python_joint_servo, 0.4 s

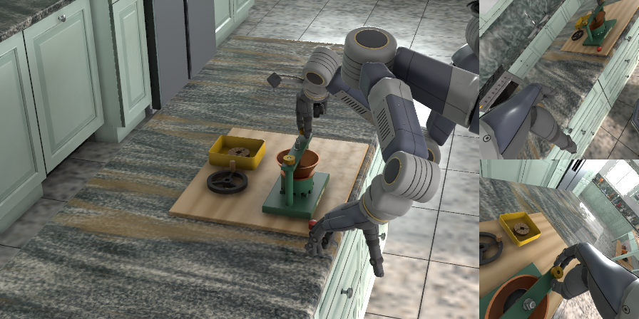R joints -7 31 4 97 -43 -114 59, 484 -293 1041, 1 1 -100, 20 -98 -1, 26, tips 14 28 124, 24 69 125, 7 68 125, -10 40 60, -21 40 54. L joints -21 100 102 122 -66 -101 -135, 369 290 1084, 0 0 -100, -82 57 0, 96, tips 15 12 123, 21 -105 124, 4 -106 125, -13 -107 122, -28 -104 102. Torso joints 696. Base. Camera 384 1392 1865, 14 -87 -47, -99 -14 -3
right.servo_j([-0.117, 0.546, 0.068, 1.689, -0.744, -1.990, 1.030])
right.gripper.move(0.026)
right.move_thumb(0.014, 0.028, 0.124)
right.move_index(0.024, 0.069, 0.125)
right.move_middle(0.007, 0.068, 0.125)
right.move_ring(-0.010, 0.040, 0.060)
right.move_little(-0.021, 0.040, 0.054)
left.servo_j([-0.372, 1.745, 1.781, 2.128, -1.155, -1.761, -2.363])
left.gripper.move(0.096)
left.move_thumb(0.015, 0.012, 0.123)
left.move_index(0.021, -0.105, 0.124)
left.move_middle(0.004, -0.106, 0.125)
left.move_ring(-0.013, -0.107, 0.122)
left.move_little(-0.028, -0.104, 0.102)
torso.move(0.696)
base.move(0.000, 0.000, 0.000)

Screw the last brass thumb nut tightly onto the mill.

right.servo_j([0.056, 0.376, 0.094, 1.943, -0.265, -1.703, 0.280])
right.gripper.move(0.028)
right.move_thumb(0.014, 0.027, 0.124)
right.move_middle(0.007, 0.069, 0.125)
right.move_ring(-0.010, 0.040, 0.062)
right.move_little(-0.021, 0.040, 0.056)
left.servo_j([-0.371, 1.745, 1.781, 2.125, -1.155, -1.760, -2.361])
left.move_index(0.021, -0.106, 0.124)
